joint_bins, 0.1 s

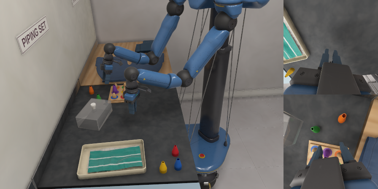R joints 10 23 97 1 -105 -1, 600 -306 914, 26 -4 -97, -16 -99 0, 58. L joints -10 34 81 0 -112 -43, 620 120 917, 5 -1 -100, -80 -59 -4, 16. Torso joints 656. Base. Camera 1080 1098 1692, -40 -75 -53, -86 51 -6

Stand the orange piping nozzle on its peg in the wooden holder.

132 138 109 127 137 128 158 128 128 128 128 128 128 44 128 128 128 128
